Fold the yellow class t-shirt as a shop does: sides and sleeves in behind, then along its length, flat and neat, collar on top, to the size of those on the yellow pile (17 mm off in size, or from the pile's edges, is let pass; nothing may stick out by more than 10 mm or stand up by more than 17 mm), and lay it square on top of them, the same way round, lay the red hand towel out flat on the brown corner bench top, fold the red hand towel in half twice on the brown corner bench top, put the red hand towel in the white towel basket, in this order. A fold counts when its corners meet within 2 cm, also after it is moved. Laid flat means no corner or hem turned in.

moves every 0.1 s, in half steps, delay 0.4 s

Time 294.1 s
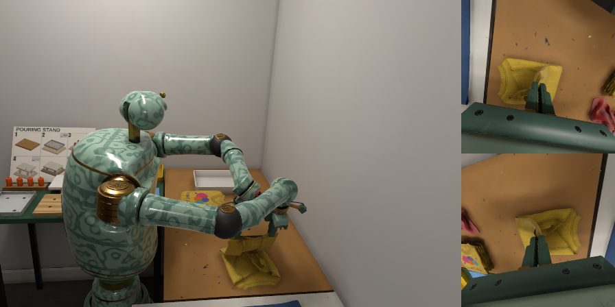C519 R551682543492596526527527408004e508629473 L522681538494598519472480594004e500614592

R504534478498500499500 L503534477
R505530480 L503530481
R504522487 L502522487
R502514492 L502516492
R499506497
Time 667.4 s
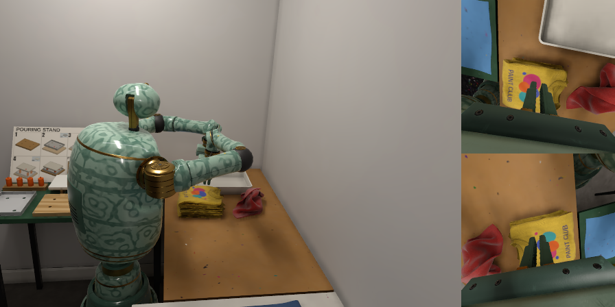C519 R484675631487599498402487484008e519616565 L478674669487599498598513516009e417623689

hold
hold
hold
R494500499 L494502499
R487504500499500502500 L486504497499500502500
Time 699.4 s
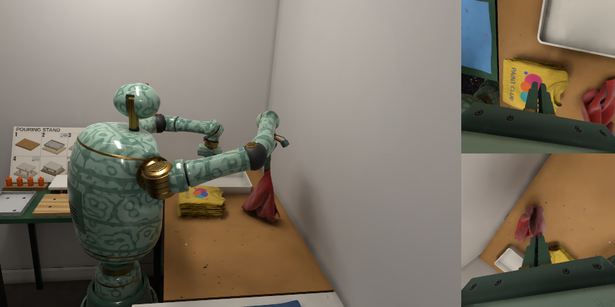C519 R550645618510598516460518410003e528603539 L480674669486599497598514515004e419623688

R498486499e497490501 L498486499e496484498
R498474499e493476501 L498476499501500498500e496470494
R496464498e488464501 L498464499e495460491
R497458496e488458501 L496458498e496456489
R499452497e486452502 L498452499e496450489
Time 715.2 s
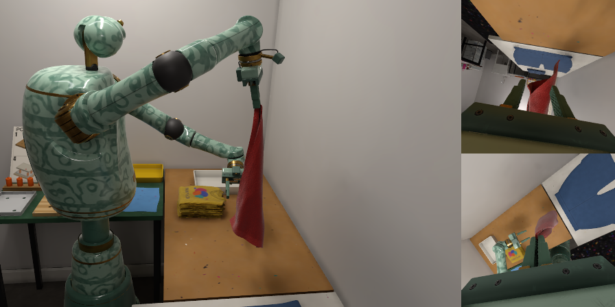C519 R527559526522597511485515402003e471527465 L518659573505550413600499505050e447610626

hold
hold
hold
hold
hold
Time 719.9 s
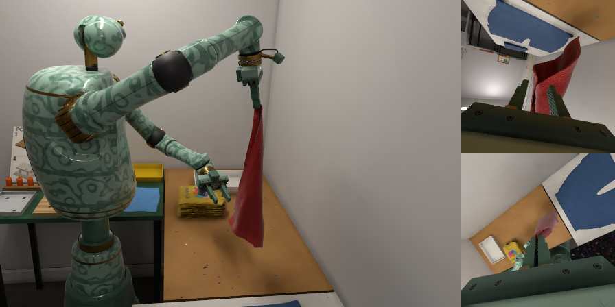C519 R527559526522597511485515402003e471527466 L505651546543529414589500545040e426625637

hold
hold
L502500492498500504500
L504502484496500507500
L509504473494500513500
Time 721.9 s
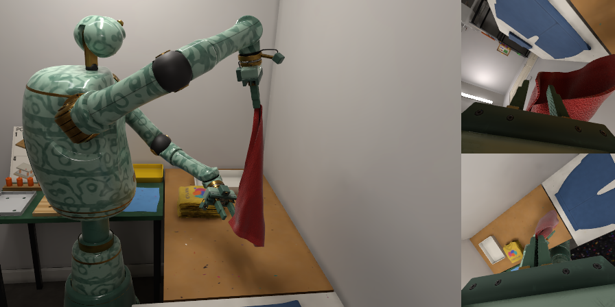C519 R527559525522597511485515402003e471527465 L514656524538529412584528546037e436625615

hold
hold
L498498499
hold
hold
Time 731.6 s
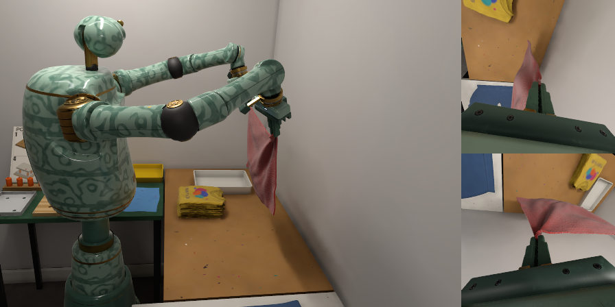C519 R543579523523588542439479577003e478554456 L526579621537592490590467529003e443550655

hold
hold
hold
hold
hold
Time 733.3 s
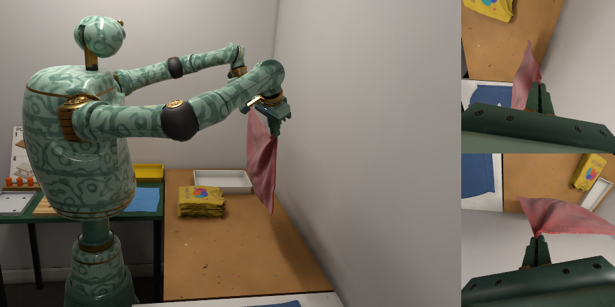C519 R543579523523588542439479577003e478554456 L526579621537592490590467529003e443550655

R500542500e504546497 L500542500e505554503
R500550500e504552496 L500550500500500500500e507558504
R500554500e504554496 L500554500e506558505
R498548499e504550496 L500548500e504552504
R498544499e504548496 L497546501e504550504
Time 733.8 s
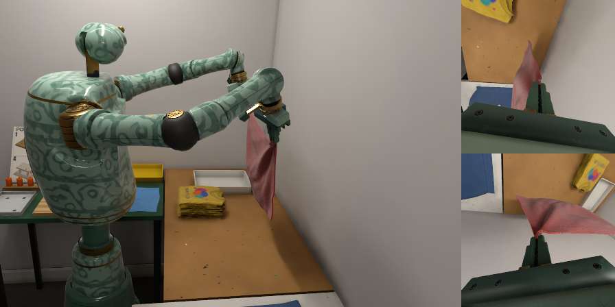C519 R543586523522588542439479577003e478560455 L526585622537592490590467529003e444556655

R498542499e506548496 L497542501e504550504
R498546499e506550496 L499544502e506552505
R500542500e506546496 L500542500e506546505
R500542500e506546496 L500540500e506544505
R498542499e508548497 L498540499499500502500e506546505
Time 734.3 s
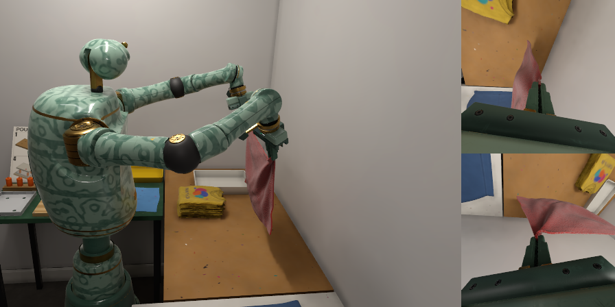C519 R543601523523588542439479577003e480576454 L526601622537593490590468529003e446574657

R498542499e508550497 L498542499e506550505
R500538500e508542497 L498538499e505544507
R500542500e506544496 L498542499e505546509
R498542499e508546497 L499542502e505546509
R498536499e508542497 L499536502e505540507
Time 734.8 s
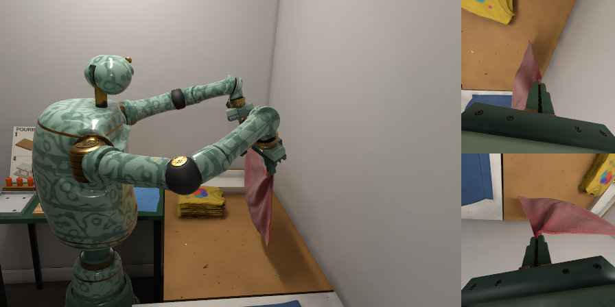C519 R543612523523588542439479577003e481587453 L526611622536593489590468529003e447584658

R497536501e508542497 L498536499e505540507
R497538501e508544497 L498538499e505542509
R498536499e508542497 L500534500e505540509
R498534499e509542495 L497534501e505540509
R498532499e509544495 L497532501e505540509
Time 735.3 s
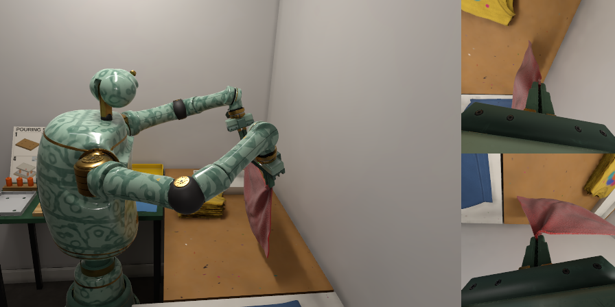C519 R543623523523588542439479577003e483599452 L526622622536593489590469529003e449596660

R498528499e510542498 L497528501501500498500e507538508
R497518501e507530499 L498516499e504528506
R496506500e504516500
L496498498
hold
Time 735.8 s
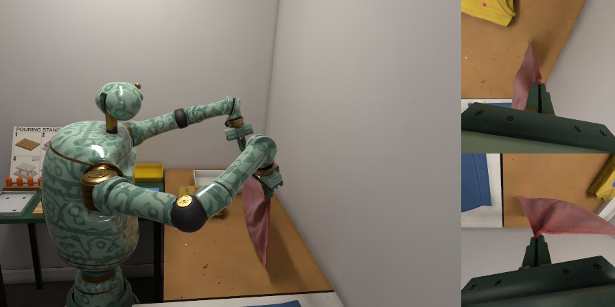C519 R543632523523588542439479577003e485611451 L526632622536593489590468529003e450608662

hold
hold
hold
hold
hold
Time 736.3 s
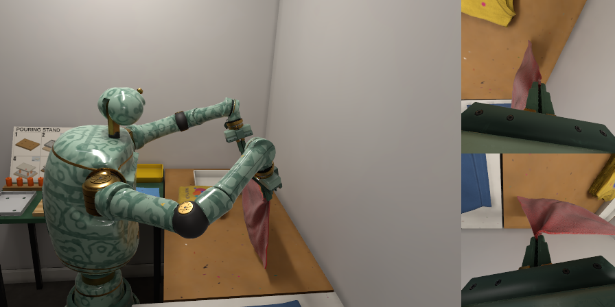C519 R542634523523588542439479577003e486615451 L526633621536593490590468529003e451611663

hold
hold
R498498499
hold
hold
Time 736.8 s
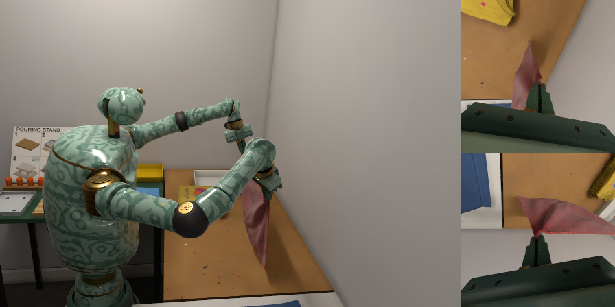C519 R543634523523588542439479577003e486615451 L526634621536593490590468529003e451611663

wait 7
R503500499 L502500501
R506500501 L506500501501500498500
R513500500499502497500 L513500502
R519498498 L517500502501500498500
R523498498500500496500 L524500501502500496500
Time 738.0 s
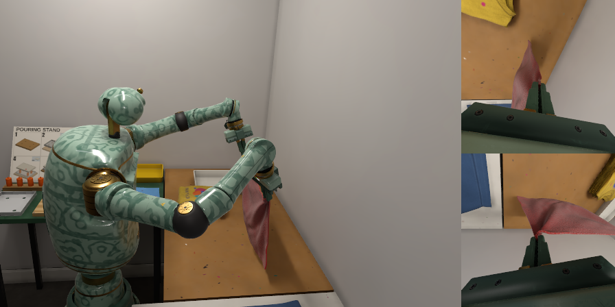C519 R543634523523588542439479577003e486615451 L526634621536593490590468529003e451611663

R529500501500500496500 L529500501
R533502501500502496500 L532500503504500497500
R536500500500502496500 L536502504504500496500
R538500499500502496500 L537502503
R540500500498502495500 L538502501504498497500
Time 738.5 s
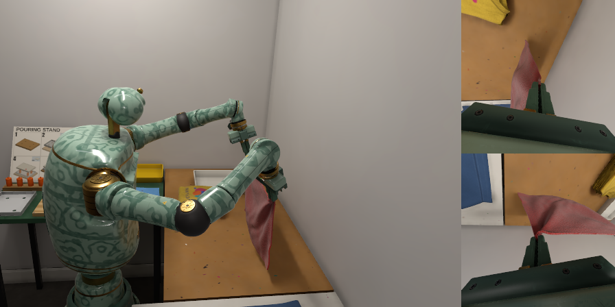C519 R548634523525587542439481577003e487615452 L531634622538592490590466529003e453612661

R540500500498502495500 L539502502504498496500
R540500500501500494500 L538502503504500496500
R538500499501500494500 L538502503504500496500
R537502498498502495500 L537504503
R534502499498502495500 L533504501503500495500
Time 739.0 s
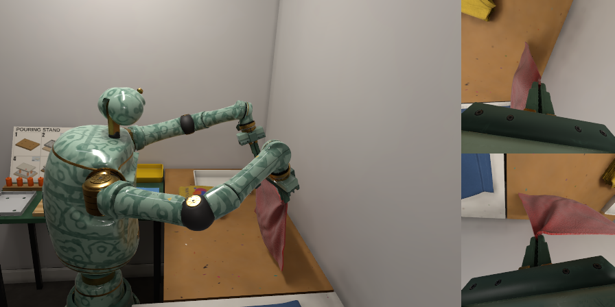C519 R558635523529587541439484578003e490614458 L541635623539592494589464528003e459612654

R530502502500502496500 L530504502504498496500
R526502502500502496500 L524504501
R521502499 L520504501504500497500
R514502498 L513504502
R507504499499500497500 L508504502
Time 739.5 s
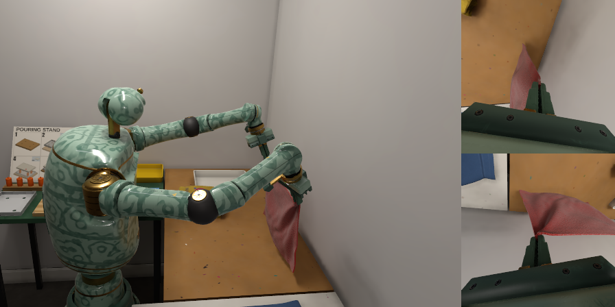C519 R569636523532586540439486578003e492613465 L552636624542591497588460527003e464612646

R500510500 L502510501503500499500
R496518498 L496518498
R492528498 L492526498
R489536499 L487534498
R487538496499498497500 L485538499503498499500
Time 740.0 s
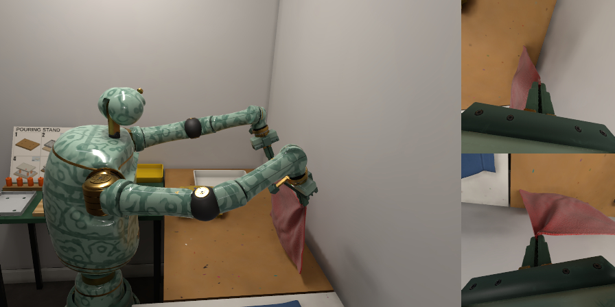C519 R573637523534585540439488579003e494613469 L556637624543590499587459527003e467612641

R484538496 L483538498
R479536494500498500500 L479534498502500501500
R473534496498498499500 L473532496502500501500
R465532494498496499500 L467532495504500500500
R460532491498496499500 L459530493506500501500
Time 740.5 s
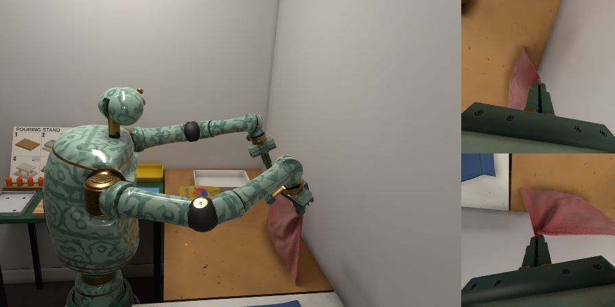C519 R570647523535585540439489578003e492621463 L553647624543590501587458527003e464618646

R453534490499496497500 L453530492506500501500e477506533
R451534491498496499500 L450532493506500501500e478506531
R451534491498494499500 L452532494505500503500
R451534491496494498500 L452534494505500503500
R453534490496496498500 L453532492504500500500
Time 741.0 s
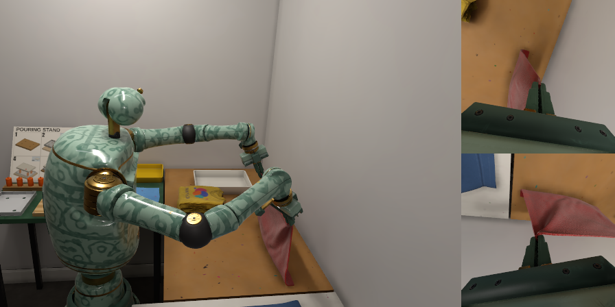C519 R562655521535585540436490577003e489626456 L545656622543590504587458525003e461623652

R453536490498496499500 L453534492504500500500
R453536492498494499500 L453534495504500502500
R453536492496494498500 L454536493505500503500
R452538489495496497500 L453536492506500501500
R452538489496496498500e472528475 L450536493
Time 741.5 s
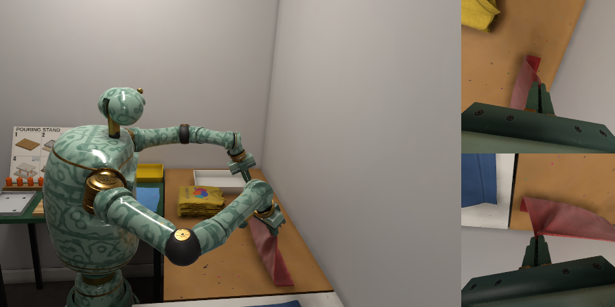C519 R549665519535585540433493574003e483632445 L532665620542590508587457523003e455625660

R451538491496494498500e471540481 L450536493504500500500
R451538491495494497500e470542483 L452540494
R453538490495494497500e469536482 L453538490504500502500
R453538490495494497500e470534485 L453538492505500503500
R455538491e468532484 L456536494
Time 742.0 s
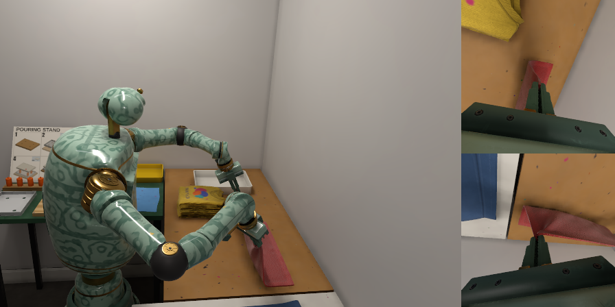C519 R536675516535585539430497571003e476637438 L519676617541590512588457522003e450629664

R457540492496496498500e469530487 L456538494504500500500
R459540493495494497500e470526488 L459538493504500500500
R459540493495494497500e470526489 L459538493504500500500
R459540493495496497500e468524488 L459540493504502500500
R458542490495496497500e466522488 L458542495504502500500
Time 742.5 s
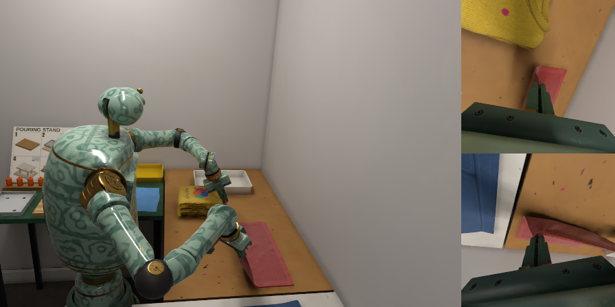C519 R524686514535586537426501568003e467648433 L507686615540590515588457520003e447633667

R460542491495494497500e468522488 L459542493504500500500
R462540492495494497500e469520491 L461542494504500500500
R465538494496496498500e470518492 L465538494504500500500
R467536495496496498500e472516493 L467534495
R470534494496496498500e474516494 L469532496503500499500
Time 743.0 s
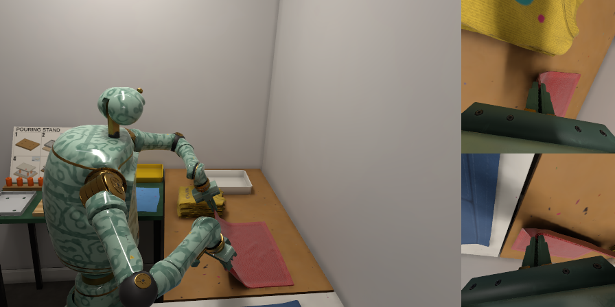C519 R513697512536586535423506564003e459654430 L496698613540590518588456518003e444639667

R476528495496498498500e478512496 L475528497
R478524496496498498500e481512497 L478526496
R479520496e483510498 L481520497501500498500
R482520496e485510499 L481520497
R484518496498500499500e487508500 L483516498
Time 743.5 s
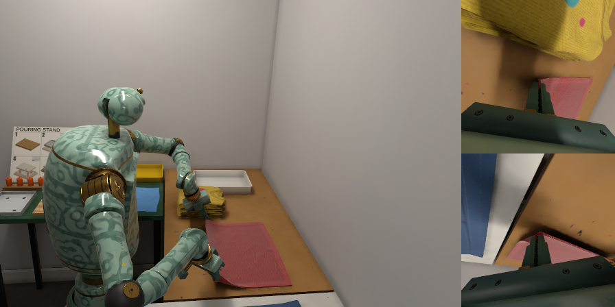C519 R504707510536587534421509560003e451659428 L487708611541589521588456517003e443645667

R487516496496498500500e489506499 L486516497501500498500
R488512496 L487514498
R493510496 L491510500
R495508497 L494506499
L496504500
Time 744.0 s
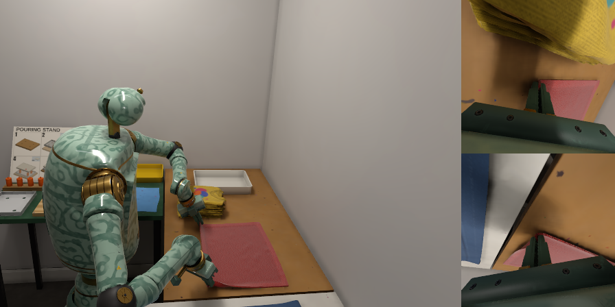C519 R499713510537587533420511559003e446662427 L482713610541589521588455517003e441650666

R498500499
hold
hold
R498498499499498502505 L496502500500500504510
R497498496497498501517 L491500500499500506524
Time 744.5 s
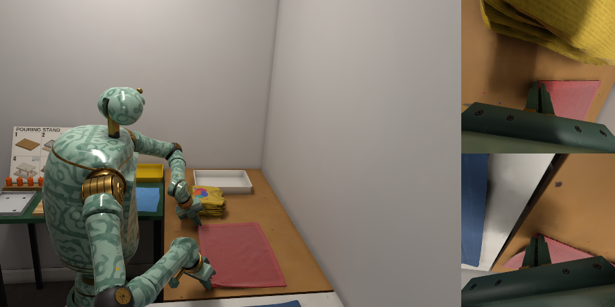C519 R498715509536587532420512559003e444663427 L481715610543588521587454517003e440651666

R496494496497498501500 L487498498497500510500
R494492495496496503510 L475500497495500515513
R494490495494494504500 L478496496495500515500
R493490496494494504504 L481494497496500513504
R495488497494492504500 L490488497496500513500
R494488499492490503503 L492486498496502512503
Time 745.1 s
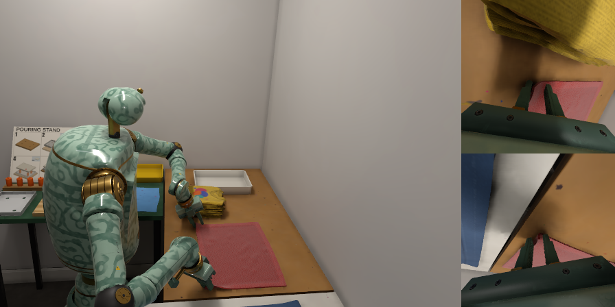C519 R497714508534589531418512557030e445661426 L479714610537591520590459518038e441650666

R494488499490486502500 L494482499495502511500
R493488501488482501503 L494478499495502511500
R493486501486480502500 L495476497494502513500
R491486500486478502503 L495476497494502513504
R490484502483476503500 L496476500495502511500
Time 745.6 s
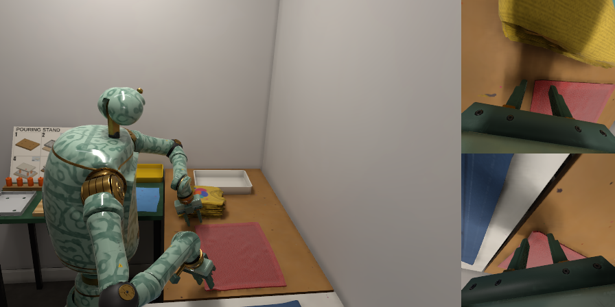C519 R496712507530591528414513550037e447660427 L476712609528595516593470518045e441647667

R492484503483474503500 L496476498496502509500
R492484503483472503500 L496478498496502509500
R493484501485472504504 L496482498496502507500
R493484501485474504500 L498486499497502505500
R492486503487474503500 L498492499
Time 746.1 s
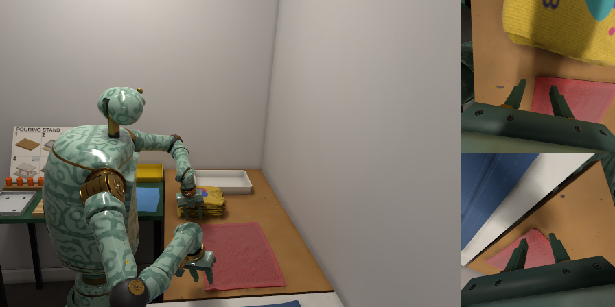C519 R493707508523595520405517526043e455658429 L474705609517598510596481518049e441641669

R494486504487476503500 L500496500499500502500
R495488502489478504500
R496490500491482505500
R496492500492486503503 L497500501
R496494500495488502500
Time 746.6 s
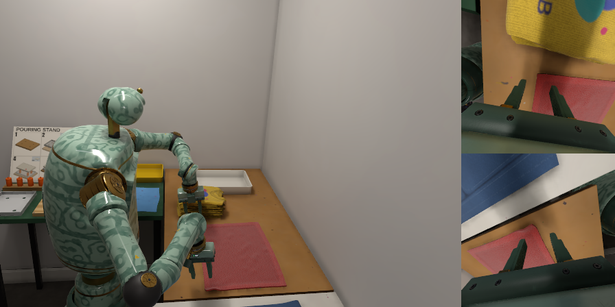C519 R492703508516598512401516500047e462655433 L474702608513599508597486517049e441639670

R497496501497492501500
hold
hold
hold
hold
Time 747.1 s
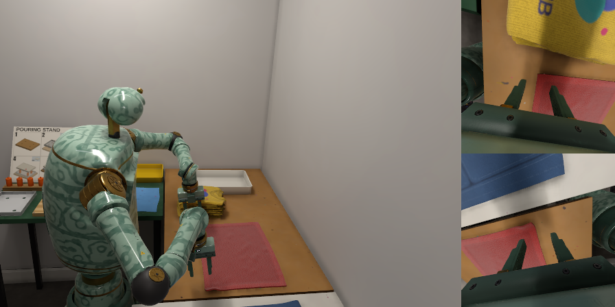C519 R491702508513599508402514486050e465654434 L474702608513599507597486518049e441639670

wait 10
R502504501497500501500 L501506498
R504512502497500501497 L504512496497498501500
R507524504496500503500 L505522494496498503500
R507532504495498502500e509508513 L506530492494498504497
R509536504495498502500e515502514 L507534490494498504500
R511536505495500502497e516498512 L507534490495496502500
R508532502496500503500 L506532492495496502500
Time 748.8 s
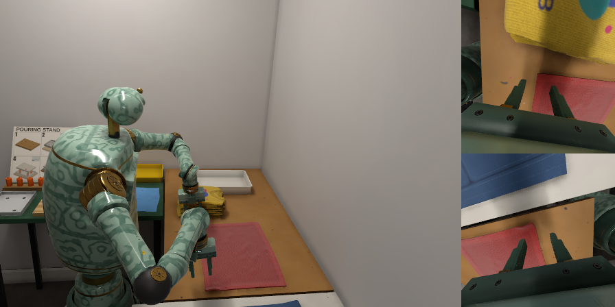C519 R492704509512599506402513485047e466654435 L475704608512599507597487519049e441640670

R504526502496498503500 L503526495
R502522501 L501520498
R502518501500500500500 L500516500
R500514500 L500514500
R498510499 L498512499
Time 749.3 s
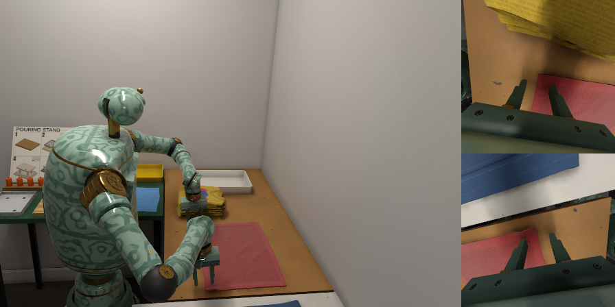C519 R494713510509600502402509484044e469655439 L477713606509600502597491522046e441646668

R500508500 L498508499
R500508500 L498510499
hold
hold
hold
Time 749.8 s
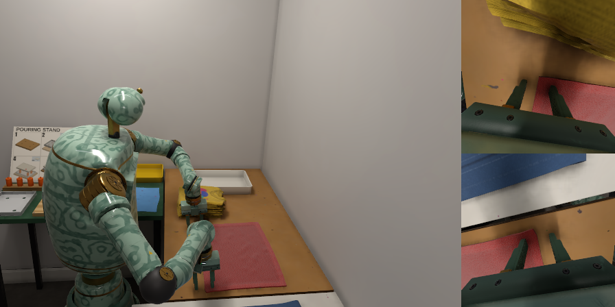C519 R494717510509600501402509483044e468657440 L477716606509600502597490521045e440648667

R502508501499500497494 L503508499500500500493
R504506500500500496489 L504508500499500497488
R513506502 L506506501
R513506502502500496493 L513506502500498496493
R514506503 L514506503
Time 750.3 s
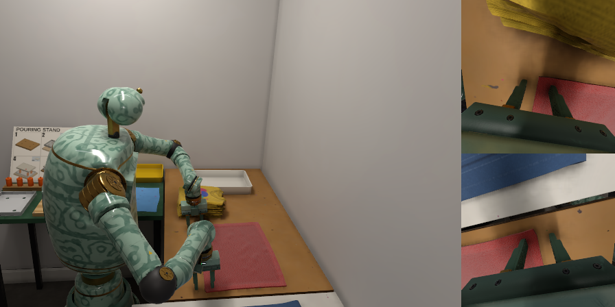C519 R494717510508600501402509483044e469657440 L477716606509600502597491521045e441648667

R513504502500502496494 L513506502501500494492
R514504503501502494500 L513506502
R512504504501500494492e503494499 L510506503501500494493
R510504503502500492500e501494498 L514506503502500492500
R511504501502500492494e499498497 L513506502502500492495
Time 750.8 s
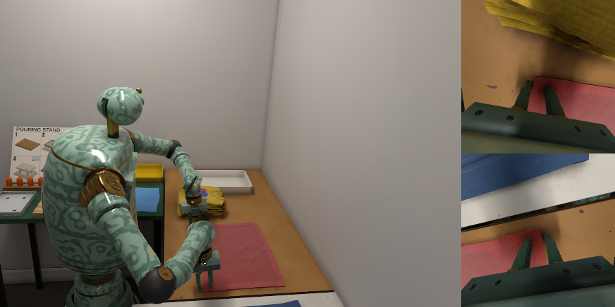C519 R495717510511599502402511483021e468657440 L478717606511599503597489522021e441648667

R509504500502500492500e497500496 L513506502500500491500
R509504500502500492495e497498496 L510506503500500491495
R509506500501500494495 L513506504502498492495
R507508499 L510506503
hold
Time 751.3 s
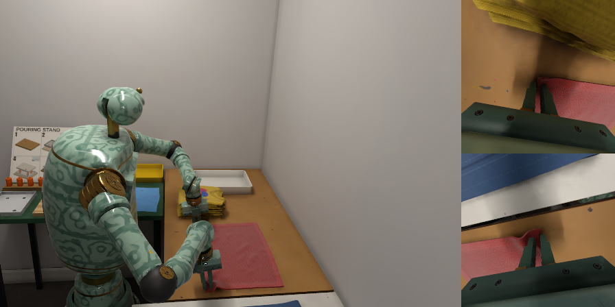C519 R497717511516599503403517484011e469657440 L479716606516599504596484521011e441649667

hold
R503506499499500502490
hold
hold
hold
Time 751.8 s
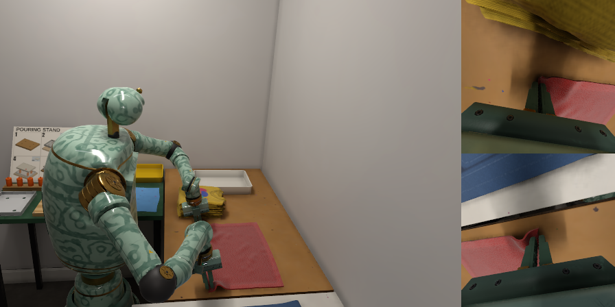C519 R499717511520598504404521484006e469656439 L481716606520598504596480521004e440649667

R500504500 L504502502
R502498501 L505496503
R504488500 L507486504502502501500
R506478501 L510476503
R506470501500498500500 L511470501
R506466501 L511468501502502501500
R508466502499500502500 L513468504
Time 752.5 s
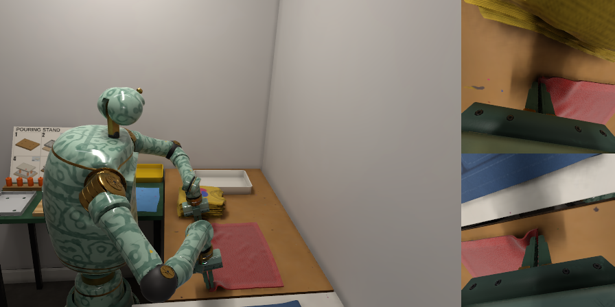C519 R499716511520598503404520483003e469655439 L482716607520598504596480521004e440648667

R510470503499500502500 L513472504499502502500
R512470504 L514472503
R514472503499500502500 L516474504499502502500
R519474503500500504500 L520474505501502503500
R522474504500500504500 L520474505500502504500
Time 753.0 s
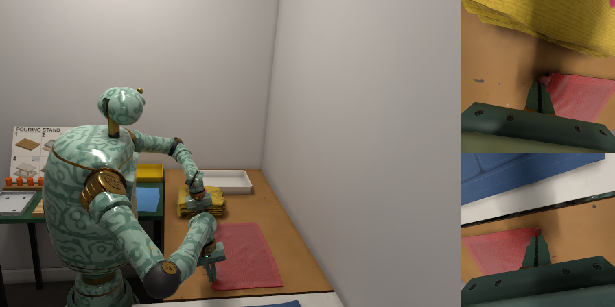C519 R502708511519598503403519483003e472652440 L485708607519598505596480520004e443644667

R521474506498500504500 L521474506498502504500
R522474504498500504500 L521476506498500504500
R522476504500500504500 L521478506498500504500
R522478504500500504500 L522482504498502504500
R522482504498500504500 L522484504498502504500
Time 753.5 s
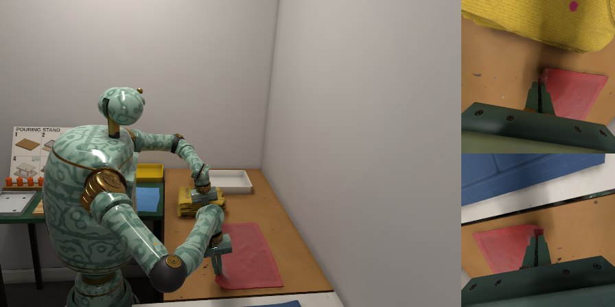C519 R507700512517599503403517482003e476648442 L490701608516599504597483518004e445639667

R522484504498500504500 L522484504500500504500
R524484505499500506500 L524486505499500506500
R525484503499500506500 L524486505499500506500
R522486504499500506500 L522488504500500504500
R518488504 L519490503500500504500
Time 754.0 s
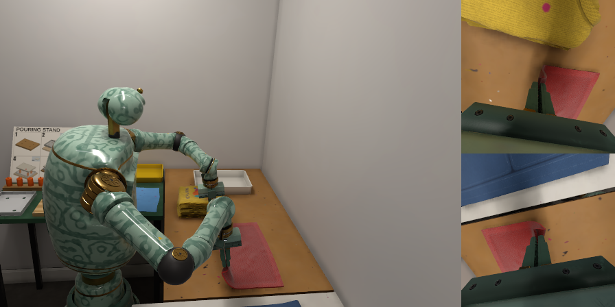C519 R513695514513599502402513482003e480645446 L497696610513599502598487518004e447636666

R514490503499500502500 L514492503
R509494500499500502500 L510494503499500502500
hold
R500498500
hold
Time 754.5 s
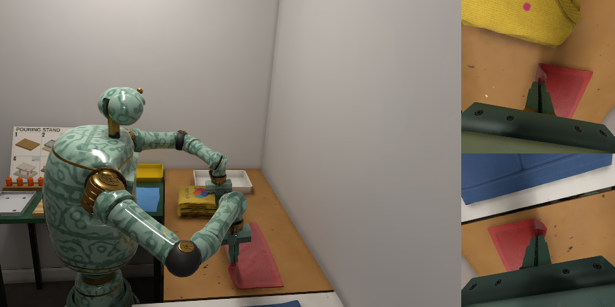C519 R519691515508600502402508482003e483643450 L503693611508600501598492518004e451634663

hold
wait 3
B503500500
B508500500
R502500501499500502500 L502500501 B513500500
B517500500
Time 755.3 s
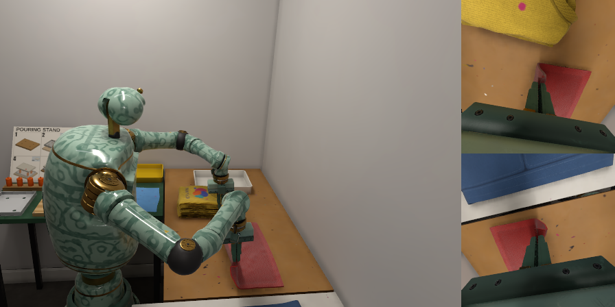C519 R520691515508600501402508482003e483642450 L504692611507600501598493518004e451634663

R500500500 B519500500
B520500500
B519500500
B516500500
B512500500
